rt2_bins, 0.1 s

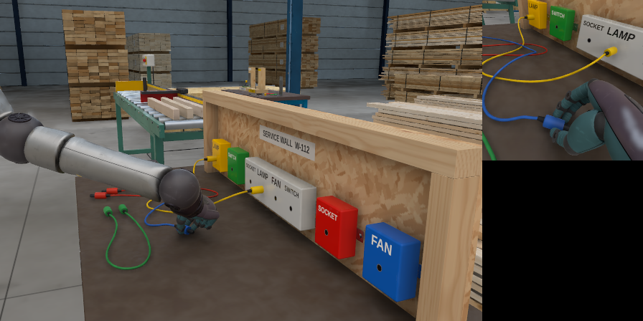R 616 -154 20, -32 43 -84, 64 76 14, 14, tips 16 30 124, 24 58 125, 6 59 125, -10 43 56, -22 42 51. Base. Camera 701 -1123 412, 4 97 -23, 100 -5 0

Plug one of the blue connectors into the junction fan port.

0 127 128 128 127 128 128 255 128 128 128 128 128 128 128 128 128 128 128 128 128 128 128 128 128 128
